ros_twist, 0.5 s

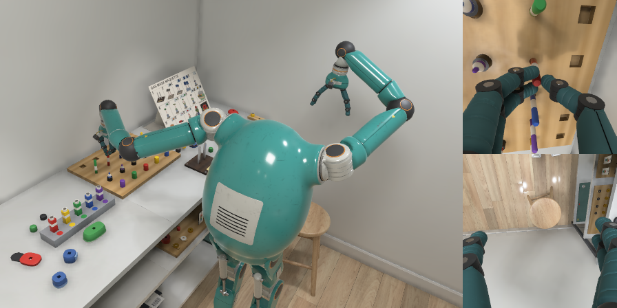R 361 -89 1233, 0 0 -100, 0 100 0, 126, tips 0 -75 146, 12 74 147, -12 74 147. L -73 761 878, 0 13 -99, -2 99 13, 2, tips 0 10 146, 12 -9 147, -12 -9 147. Base. Camera -1104 -435 1896, 74 39 -55, 52 -85 9

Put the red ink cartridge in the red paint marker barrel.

right_twist: {linear: {x: 0.000, y: 0.000, z: 0.000}, angular: {x: 0.00, y: 0.00, z: 0.00}}
right_gripper: {position: 0.126}
right_thumb: {thumb_x: 0.000, thumb_y: 0.000, thumb_z: 0.000}
right_index: {index_x: 0.000, index_y: 0.000, index_z: 0.000}
right_middle: {middle_x: 0.000, middle_y: 0.000, middle_z: 0.000}
left_twist: {linear: {x: -0.098, y: -0.039, z: 0.075}, angular: {x: -0.01, y: 0.01, z: 0.00}}
left_gripper: {position: 0.000}
left_thumb: {thumb_x: 0.000, thumb_y: -0.001, thumb_z: -0.001}
left_index: {index_x: 0.000, index_y: -0.004, index_z: -0.001}
left_middle: {middle_x: 0.000, middle_y: -0.004, middle_z: 0.000}
cmd_vel: {linear: {x: 0.000, y: 0.000}, angular: {z: 0.000}}
